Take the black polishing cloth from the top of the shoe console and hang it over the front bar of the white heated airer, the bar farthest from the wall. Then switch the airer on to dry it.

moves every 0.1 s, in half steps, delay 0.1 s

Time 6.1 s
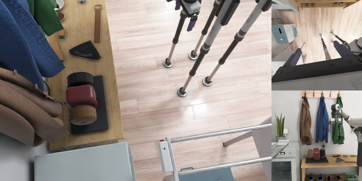C568 R552711417500600499464501593110e503697480

hold
R494506503
R483514507500500500494
R465528513500498500500
R448542517500498500488e473538538
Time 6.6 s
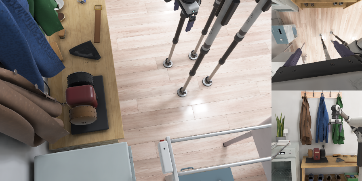C568 R550713418500600499464501593110e502699481

R432556524500496500500e467550551
R423564527500496500489e467558559
R417568531e472558566
R417570531502498500495e490536585
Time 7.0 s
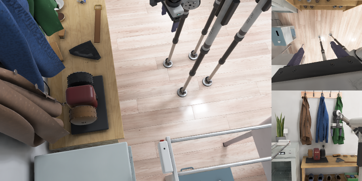C568 R535725423500600499462501592092e496709490

R417570531502496500500e504522593
R417568531500496500494e510520589
R417568529500496500500e515516584
R415570529500498502494e514520570
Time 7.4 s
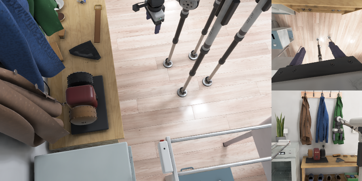C568 R518739429500600500460500592081e495715508

R417570529500498502500e509530559
R417568529500496500494e513522555
R415568529500496500500e512524547
R415568529500496502495e508528541
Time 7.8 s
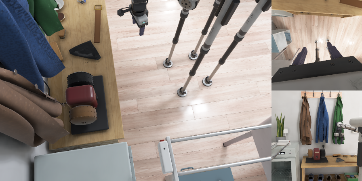C568 R500754436500600501458500591069e497720521

R417570529e505534535
R415568529500498500494e501536528
R415568529500496500500
R415568529500496502494
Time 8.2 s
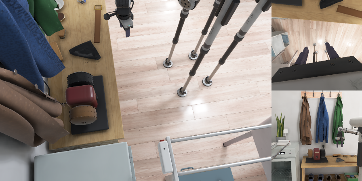C568 R483768442500600501456499590058e498727528

R417570529500496502500
R415570529500498502495
R415570529502498502500
R415568529502496502494
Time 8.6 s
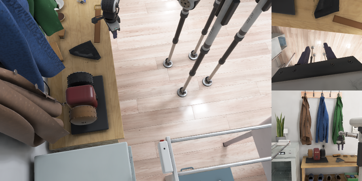C568 R466782448500600501453499589047e498736531

R415568529
R415570529500496500494
R415570527
R415568527500496502492
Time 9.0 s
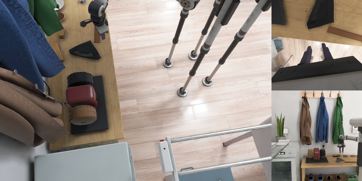C568 R448797454500600502451498587035e496744531

R417568525
R422566521500496502500
R428564514
R433558508
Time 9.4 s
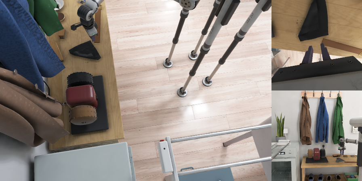C568 R432811460499600502449498586027e494751526

R440558503
R440558499500500502500
R442560495
R444558493
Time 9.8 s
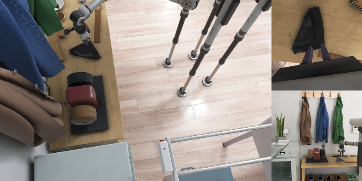C568 R420823461499600502448498586027e490757518

R455550490
R466538493
R480522496e494502475
R490508499500502502500e499496492
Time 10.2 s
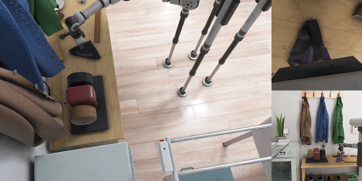C568 R411833460499600502448497586027e488762508

Re498494498
hold
hold
hold
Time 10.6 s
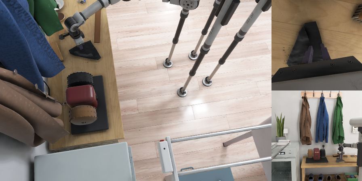C568 R411833460498600502449497586027e487762506

hold
R500500498
R503500494e496492496
hold
R500500498500498500500
hold
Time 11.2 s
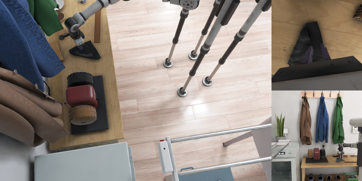C568 R411833459498600502449497586027e487760506

hold
hold
R500504502500502500500
R500508504e502494502
R499512508500502500500e498490500
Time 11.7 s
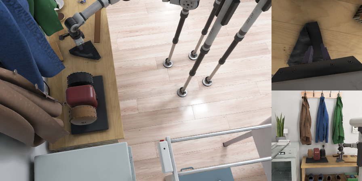C568 R411833459498600502449497586027e487761506

R497510508500502500500e498488498
hold
hold
hold
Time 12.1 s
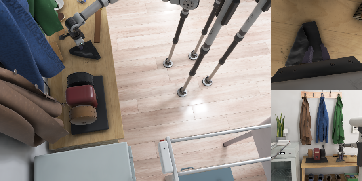C568 R410835460498600502450497586027e487759506

hold
hold
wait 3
R500504500e500514500
R500508500e504520502
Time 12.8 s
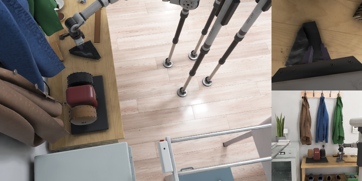C568 R410835461498600502450497586027e487759506

hold
hold
hold
R500506502502500500490
R497506506502502500490e504516502
